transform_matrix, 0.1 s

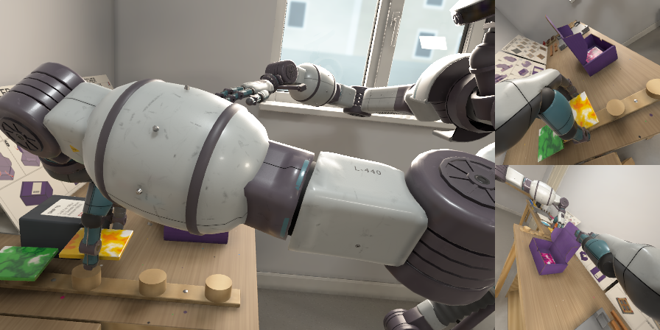R 671 -254 1036, 27 31 -91, 59 70 42, 35, tips 73 128 92, 38 178 119, 6 190 125. L 876 291 926, 1 0 -100, -5 100 0, 82, tips 21 -4 154, 29 -106 155, 6 -106 154. Base. Camera 670 817 1227, -2 -96 -28, -99 0 10
right matrix: -0.763 0.586 0.272 0.671 0.646 0.696 0.314 -0.254 -0.005 0.415 -0.910 1.036; gripper: 0.035; thumb: 0.073 0.128 0.092; index: 0.038 0.178 0.119; middle: 0.006 0.190 0.125
left matrix: -0.999 -0.048 0.005 0.876 -0.048 0.999 0.001 0.291 -0.005 0.001 -1.000 0.926; gripper: 0.082; thumb: 0.021 -0.004 0.154; index: 0.029 -0.106 0.155; middle: 0.006 -0.106 0.154
base: 0.000 0.000 0.000

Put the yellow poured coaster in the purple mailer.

right matrix: -0.763 0.586 0.273 0.670 0.646 0.696 0.312 -0.254 -0.008 0.415 -0.910 1.037; middle: 0.006 0.190 0.126
left matrix: -0.999 -0.048 0.004 0.828 -0.048 0.999 -0.004 0.282 -0.003 -0.004 -1.000 0.947; gripper: 0.067; thumb: 0.022 -0.034 0.152; index: 0.029 -0.086 0.153; middle: 0.006 -0.095 0.152
